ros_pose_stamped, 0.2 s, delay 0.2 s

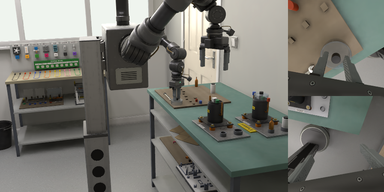R 389 -301 393, 0 0 -100, 50 -87 0, 110. L 419 388 53, 0 1 -100, -73 -69 0, 37. Base. Camera -134 -1605 666, 16 95 -28, 98 -18 -3
right_pose: {position: {x: 0.3886, y: -0.3008, z: 0.3925}, orientation: {x: 0.966, y: 0.257, z: 0.001, w: 0.001}}
right_gripper: {position: 0.1100}
left_pose: {position: {x: 0.4191, y: 0.3878, z: 0.0529}, orientation: {x: -0.918, y: 0.397, z: 0.002, w: 0.002}}
left_gripper: {position: 0.0366}
base: {forward: 0.0000, left: 0.0000, turn_left: 0.000}

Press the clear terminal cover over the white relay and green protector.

right_pose: {position: {x: 0.3890, y: -0.3011, z: 0.3923}, orientation: {x: 0.966, y: 0.257, z: 0.001, w: 0.001}}
left_pose: {position: {x: 0.4193, y: 0.3877, z: 0.0528}, orientation: {x: -0.918, y: 0.396, z: 0.002, w: 0.002}}
left_gripper: {position: 0.0096}
